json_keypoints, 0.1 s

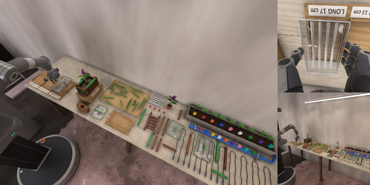R 18 667 90, 8 4 -100, -98 19 -7, 125, tips 0 -77 177, 30 71 178, 0 71 178, -30 71 178. Base. Camera 963 46 1139, -10 58 -81, 96 26 6
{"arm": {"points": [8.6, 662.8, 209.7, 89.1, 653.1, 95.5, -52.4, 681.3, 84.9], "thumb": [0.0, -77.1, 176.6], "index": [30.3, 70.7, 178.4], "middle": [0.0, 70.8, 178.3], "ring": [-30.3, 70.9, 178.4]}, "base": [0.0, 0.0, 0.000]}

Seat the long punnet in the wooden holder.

{"arm": {"points": [5.6, 662.2, 190.4, 79.1, 654.0, 75.7, -48.1, 679.5, 66.1], "thumb": [0.0, -70.2, 177.9], "index": [30.3, 66.2, 179.1], "middle": [0.0, 66.2, 179.0], "ring": [-30.3, 66.4, 179.0]}, "base": [-0.2, 0.0, 0.000]}
